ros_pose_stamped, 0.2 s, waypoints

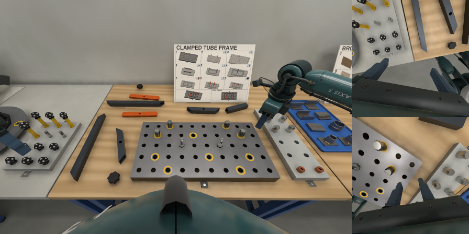R 480 -339 953, 0 0 -100, 70 -71 0, 42. L 320 431 1054, 0 0 -100, -44 -90 0, 110. Base. Head 0 45. Camera 111 0 1351, 71 0 -71, 0 -100 0
right_pose: {position: {x: 0.4802, y: -0.3385, z: 0.9532}, orientation: {x: -0.925, y: -0.379, z: 0.000, w: 0.003}}
right_gripper: {position: 0.0418}
left_pose: {position: {x: 0.3198, y: 0.4313, z: 1.0535}, orientation: {x: 0.975, y: -0.223, z: 0.000, w: 0.002}}
left_gripper: {position: 0.1100}
base: {forward: 0.0000, left: 0.0000, turn_left: 0.000}
head: {pan: 0.000, tilt: 0.785}

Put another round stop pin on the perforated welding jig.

right_pose: {position: {x: 0.4915, y: -0.3899, z: 0.9526}, orientation: {x: -0.925, y: -0.379, z: -0.001, w: 0.002}}
left_pose: {position: {x: 0.3195, y: 0.4311, z: 1.0539}, orientation: {x: 0.975, y: -0.223, z: 0.000, w: 0.001}}
base: {forward: -0.0001, left: 0.0001, turn_left: 0.000}
head: {pan: -0.002, tilt: 0.785}
